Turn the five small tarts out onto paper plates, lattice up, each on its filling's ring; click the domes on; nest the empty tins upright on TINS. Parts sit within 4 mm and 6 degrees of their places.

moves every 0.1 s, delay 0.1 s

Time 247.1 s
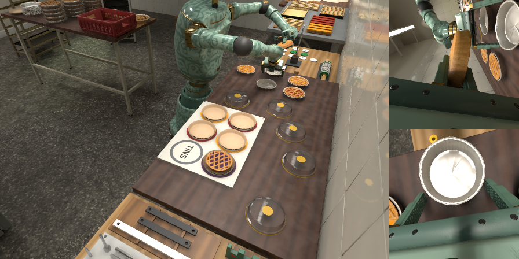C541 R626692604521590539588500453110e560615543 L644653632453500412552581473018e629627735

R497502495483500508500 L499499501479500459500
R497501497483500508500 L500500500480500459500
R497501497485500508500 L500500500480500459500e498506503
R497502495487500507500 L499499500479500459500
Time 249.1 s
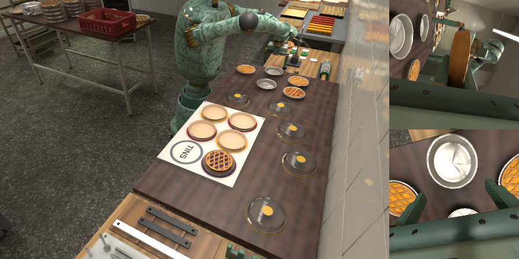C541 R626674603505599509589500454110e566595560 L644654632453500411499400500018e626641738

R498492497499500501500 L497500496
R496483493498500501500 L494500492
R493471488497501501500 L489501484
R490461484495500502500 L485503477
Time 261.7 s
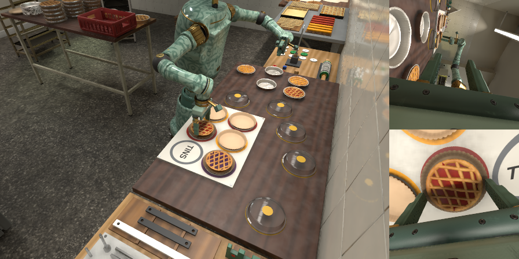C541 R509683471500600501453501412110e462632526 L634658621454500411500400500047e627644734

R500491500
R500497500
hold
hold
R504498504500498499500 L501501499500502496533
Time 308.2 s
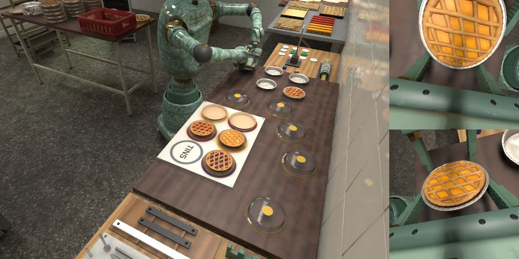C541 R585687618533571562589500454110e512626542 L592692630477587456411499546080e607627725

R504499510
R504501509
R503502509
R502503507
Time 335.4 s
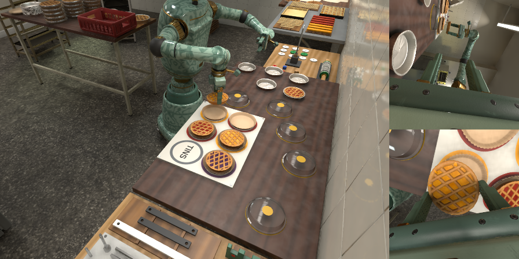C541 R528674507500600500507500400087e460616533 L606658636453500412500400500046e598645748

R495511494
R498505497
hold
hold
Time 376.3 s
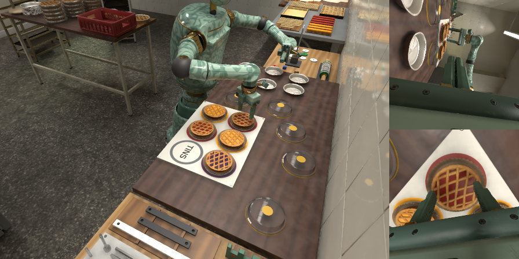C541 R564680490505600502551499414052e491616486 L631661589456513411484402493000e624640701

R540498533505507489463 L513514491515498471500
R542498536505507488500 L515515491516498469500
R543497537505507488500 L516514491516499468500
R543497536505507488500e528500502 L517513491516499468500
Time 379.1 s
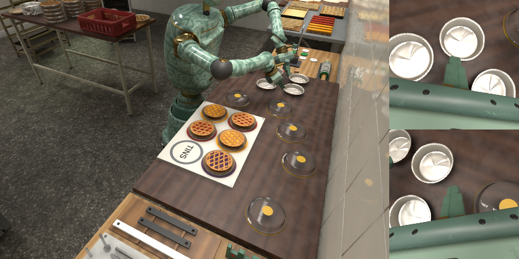C541 R618678540563577509513500401000e525623493 L636676575530577443411500454000e614603671

B464466501
B461463501
B459461500
B458460500
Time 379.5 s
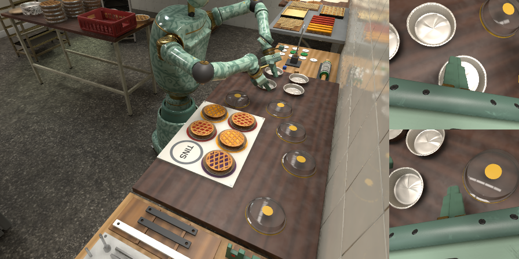C541 R596677534563577509514500401000e503623486 L614676568530577443411500454000e592603665

B458460501
B458461501
B460463501
B463465501
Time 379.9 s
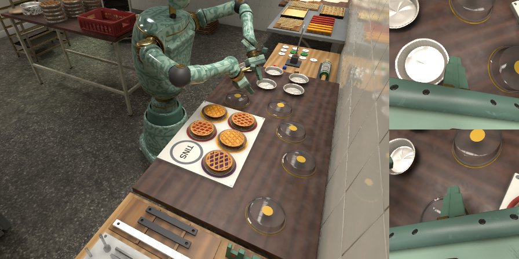C541 R572677527564577509514500401000e480624480 L590676562530577444411501454000e568603659

B467468501
B471472500
B475476500
B480481501
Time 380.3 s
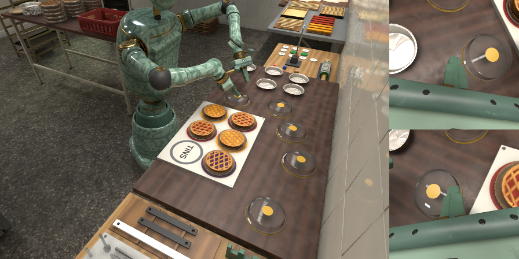C541 R554677522564577509514500401000e462624474 L572676557530577444411501453000e550603653

B486487501
B493493500
hold
hold
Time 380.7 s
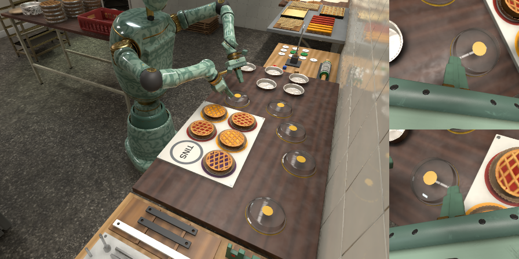C541 R549677521564577509514500401000e457624473 L567676555530577444412501453000e545603652

hold
hold
hold
hold
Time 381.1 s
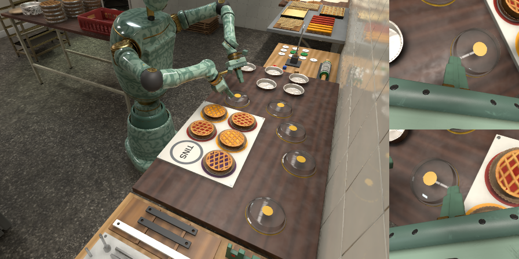C541 R550677521563577509514500401000e458623473 L568676556530577444412501453000e545603652

R501506500 L500506499
R502514499 L501514498
R503522498500501500500 L502521498
R503525499 L502524498499501500500
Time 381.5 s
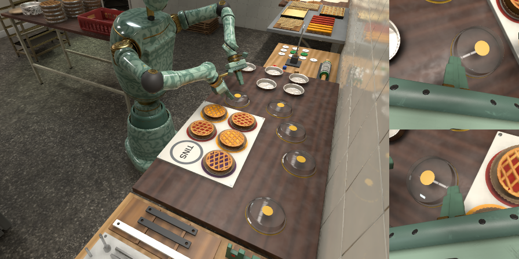C541 R551683520563577509514500401000e458627473 L568682555530577444411500453000e546607651

R502522500 L501520498
R502515501 L499514498
R502508504 L497507496
R502503506 L497502495
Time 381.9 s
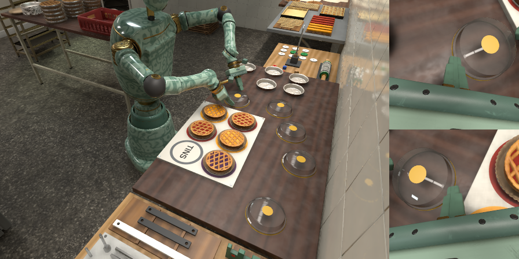C541 R552690521563577509513500401000e460632475 L568689553529576443411500454000e547613649

R502500505 L498499496
R501499504 L497499496
hold
hold
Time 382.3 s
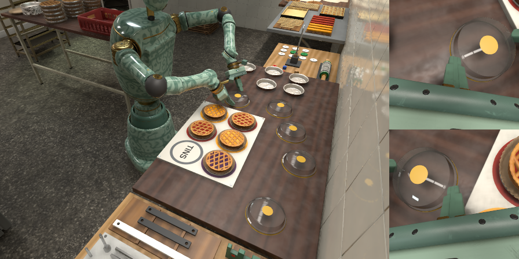C541 R552691522563577508513500401000e461632475 L568689552530577443411500453000e548613648

hold
hold
R500497503 L498497498e499494497
R500494503 L498494498e499494498
R498490501 L496490496e499494499
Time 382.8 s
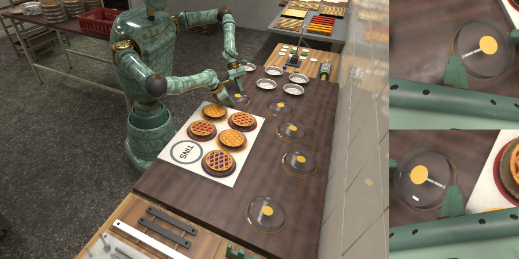C541 R552690522563577508513500401000e461631475 L568688552530577443411500454000e547611647

R495486498501500500500 L494487494e498490497
R490480494501501500500 L490481490500502500500e497486495
R485476490500502499500 L486477485500503500500
R480477485500502499500 L481476480499503500500
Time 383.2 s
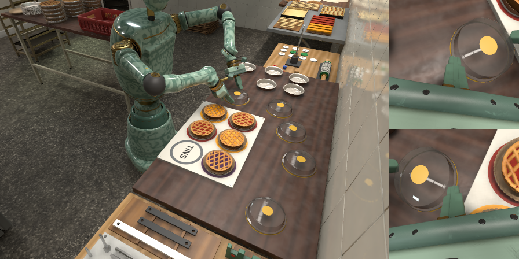C541 R549684520564577507511500401000e457627472 L565682549529577443411500455000e546606645

R476478480500502500500e473485485 L477478476499504500500
R472483477500503500500e469487485 L474482472500505500500
R470488475500504500500e466492485 L472487470500505500500
R469494474500504500500e462497485 L471494469499505501500
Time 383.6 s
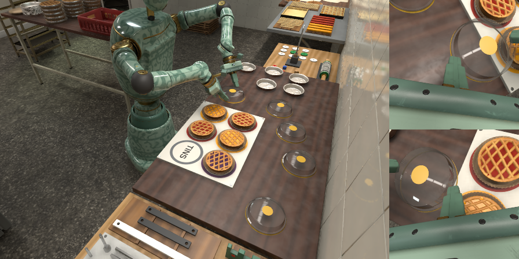C541 R539676510564576504506499400000e443622466 L556674539526577442409501460000e544602636

R468500474500504500500 L471499469499505501500
R468503474500504500500 L471502469500505500500
R468506474500504500500 L471505470500504500500e493504469
R472507477501503500500 L475506473499504500500e493504473
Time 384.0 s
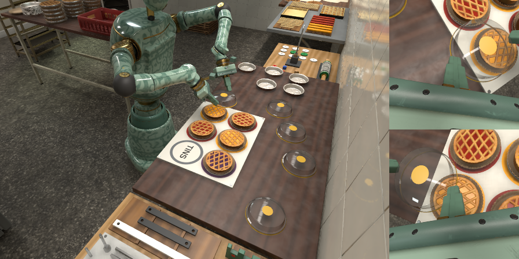C541 R525676499565576499500499400000e426624461 L544674527522577440406500466000e542603624

R477506481500503501500 L479506478499504500500
R484505487500502501500 L485505485
R490502493500501500500 L491502491
R495501498 L494500495499501500500
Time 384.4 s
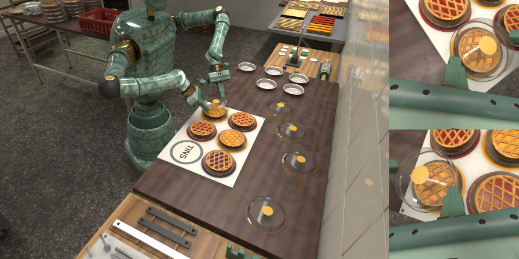C541 R516679491564577497496500400000e417625460 L536677518520577439405500469000e539605616

R498500500
hold
R501499503 L498500499500501500500
hold
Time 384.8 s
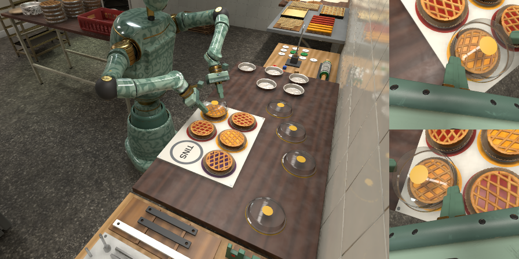C541 R515679490564577497495500400000e416625460 L535677518520577439405500469000e539605616

L498499499
R501499503 L498500499
R501503502 L498503498
R502507502 L498507497
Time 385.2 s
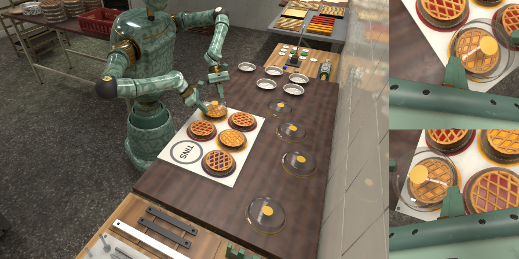C541 R515680490564577496495499400000e416625460 L536678518520577439405500469000e539605616

R502510502 L498511497
R501511503 L498512498
R501508503 L497508498
R501504503 L497504499
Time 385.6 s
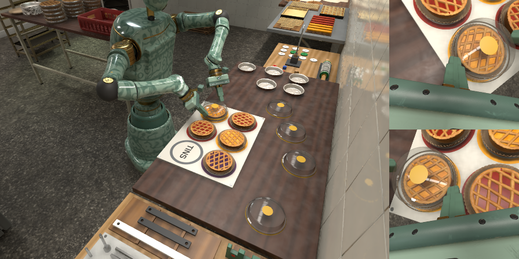C541 R515684490564577496495499400000e416627460 L536682518520577439405500469000e540609615

R500501502 L499502500
R499500500 L500500502
R497499498 L502499504
R496498496 L503498505
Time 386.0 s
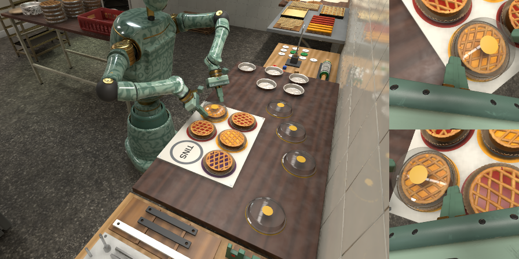C541 R515685489564577497496500400000e415628460 L536683518519577439405500470000e540609616

L503498504
R499498499
R499499500
hold
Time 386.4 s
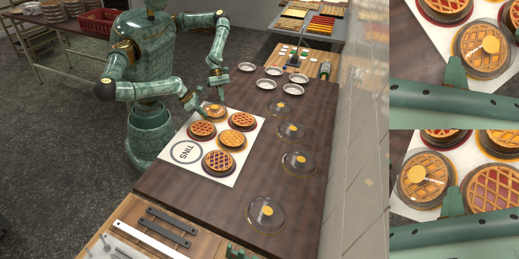C541 R514684489564577497496500400000e414627460 L537682519519577439405500470000e541609617

R499499500
R500495500 L500496501
R500491501 L499492500
R499493501 L498488497501502500500
R500496501 L496487494502504500500e495489495
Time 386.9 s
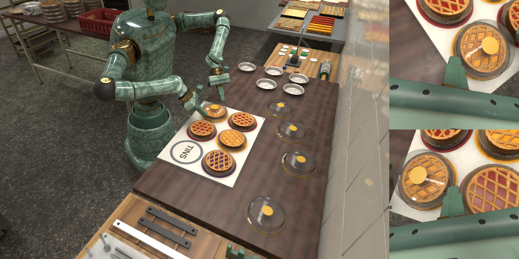C541 R514682489564577497496500400000e414627461 L537680519519577439405500470000e540607617

R504493503500497501500e506492500 L495490489504508501500e492490489
R508489507500493503500e513489501 L493496486505510501500
R512491512500490505500 L492499485504510501500
R514497515500489506500 L492502487503507501500
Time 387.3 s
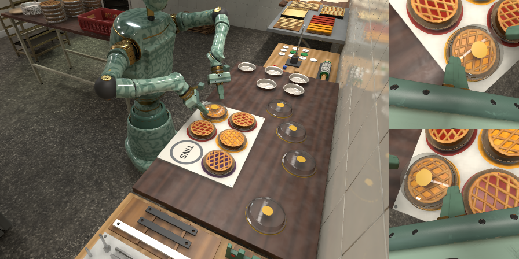C541 R516679490562579502503500400000e419623461 L534677514511580442402501482000e537605612

R512503513499492504500 L495505491502504501500
R507506509499496502500 L497508496
R503508504 L499508499
R501510502 L499510499
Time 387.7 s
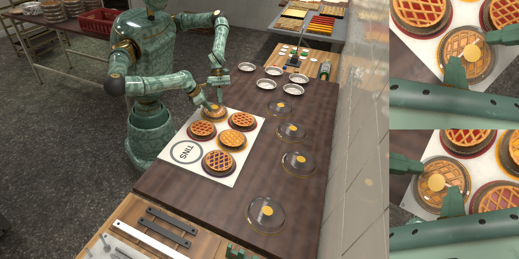C541 R521680495557582507513499401000e425623461 L533679511507582443401500487000e537607609

R501512501 L499512499
R501512501 L499512499
R501513501 L499513499
hold
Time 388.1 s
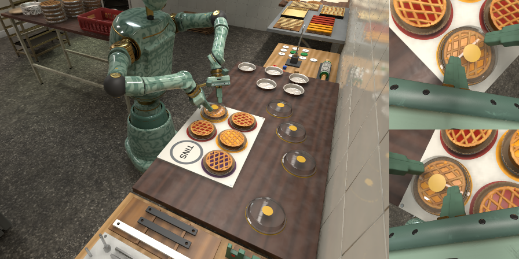C541 R521680495558581506512498401000e425623461 L533679511508581442401501487000e537608609

hold
R501511501 L499511499502500501500
R501508501 L499509499
R501503501 L499504499
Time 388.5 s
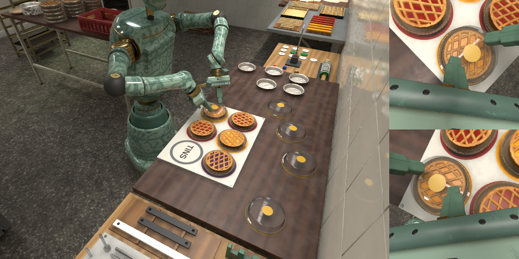C541 R521680495558581506512499401000e425623461 L533679511508581442401501487000e537608609

R502497501 L499498500
R507489503 L504492502500499501500
R513481504 L511487506499498500500
R523480507501500499500 L520487512499497499500
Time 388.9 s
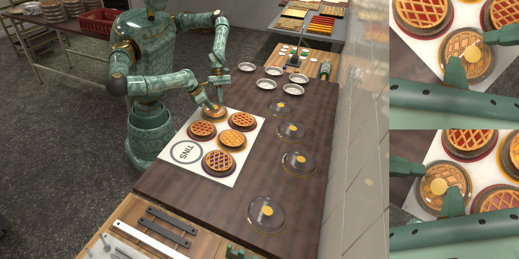C541 R524676496557582507513500401000e428621462 L535676511508582443401500486000e537606611

R534483509501500498500 L528492516499496500500
R543487511e538492511 L538499520499494500500
R548490513500500498500e542492515 L544503524499493499500
R551493514500500497500 L546503525499493499500
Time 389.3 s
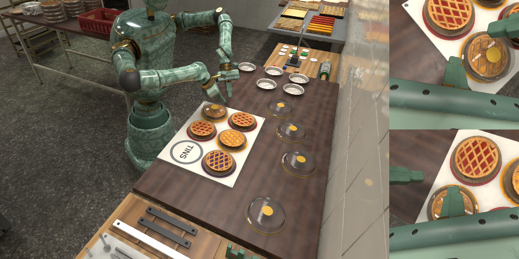C541 R542670500559581508513500401000e444618466 L550675519514581442403501478000e541606620

R551497513500500497500 L547504525498493500500
R551502513500500497500 L547505525498493500500
R550506512 L547504525499493499500
R546511511501500498500 L546503525499493499500
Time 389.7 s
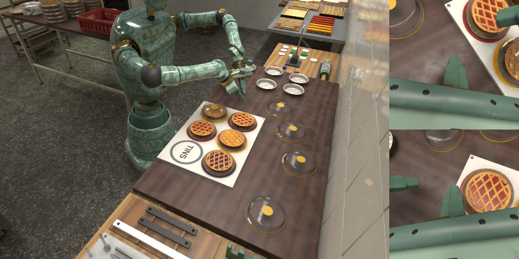C541 R564671505561579508513500401000e463620477 L571676530520579442405500468000e545611629

R542515510501500497500 L545504525498493499500
R535518508 L544504524498493499500
R527518507 L542504522499493499500
R518514504499500498500 L536503519499494499500
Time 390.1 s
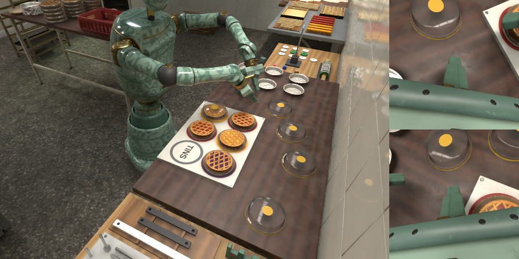C541 R580678509562578509514501401000e475627488 L591678540527577442409500458000e547616635

R510509502 L529502516499495499500
R504505500 L520500511
L512501507500498500500
L506500504
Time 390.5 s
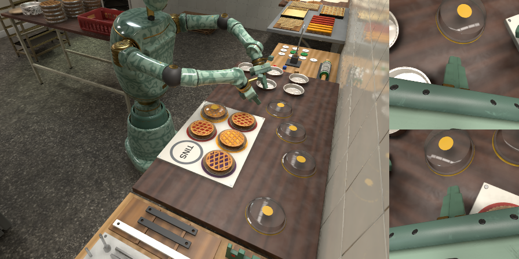C541 R583681510563577509514500401000e478629491 L601679545530577443411500454000e548620636

hold
hold
hold
hold
B503500500
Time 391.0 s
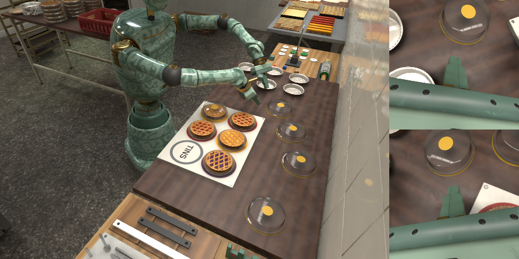C541 R583681509564577509514500401000e478629491 L601679545530577443412500453000e548620636

B506500500
B508500499
B511500499
B513499499
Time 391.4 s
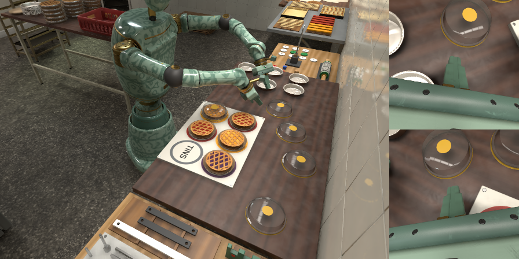C541 R586681508564577508513500401000e480629489 L604679543530577443411500454000e551620634

B515499499
B516500499
B517500499
B518499500
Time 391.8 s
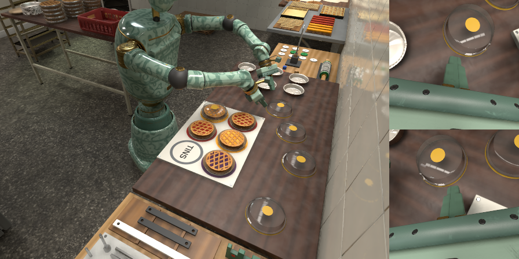C541 R592681504564577508513500401000e486629486 L610679539530577443411500454000e557620631

B518499500
B518500499
B517500499
B516499499
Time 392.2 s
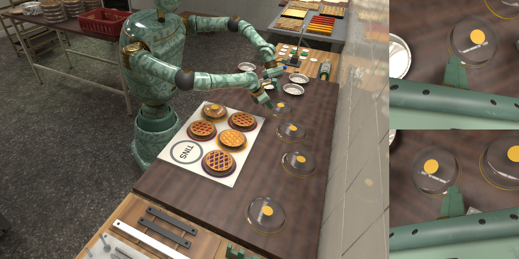C541 R598681500564577508513500401000e493629482 L617679535530577443411500454000e564620627

B514499499
R499499500 B511500499
B509500500
B507500500
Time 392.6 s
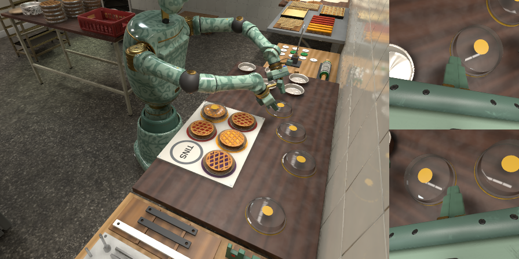C541 R603681497564577508513500401000e497629479 L621679532529577443411500454000e568620624

hold
hold
hold
hold
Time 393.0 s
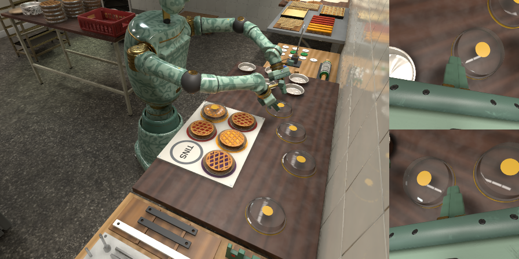C541 R603681497564577508513500401000e498629479 L622679532529577443411500454000e569620624

hold
R501505501 L500505500
R501511502 L499511500
R502517503 L499517499
